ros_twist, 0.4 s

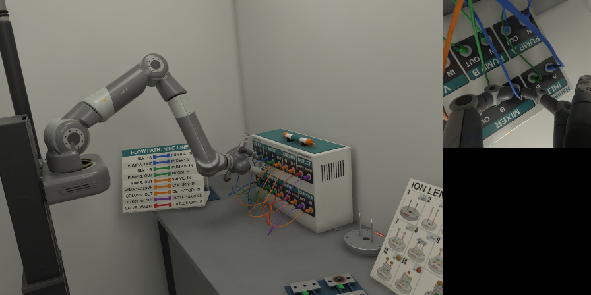R 777 25 206, 93 27 -23, -10 83 54, 14, tips 0 -19 158, 30 121 160, 0 18 160, -30 124 157. Base. Camera 28 -1414 689, 36 90 -25, 91 -40 -11

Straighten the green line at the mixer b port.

twist: {linear: {x: -0.016, y: -0.006, z: 0.011}, angular: {x: 0.00, y: 0.00, z: 0.00}}
gripper: {position: 0.015}
thumb: {thumb_x: 0.000, thumb_y: 0.000, thumb_z: 0.000}
index: {index_x: 0.000, index_y: 0.000, index_z: 0.000}
middle: {middle_x: 0.000, middle_y: -0.003, middle_z: -0.001}
ring: {ring_x: 0.000, ring_y: 0.000, ring_z: 0.000}
cmd_vel: {linear: {x: 0.000, y: 0.000}, angular: {z: 0.000}}
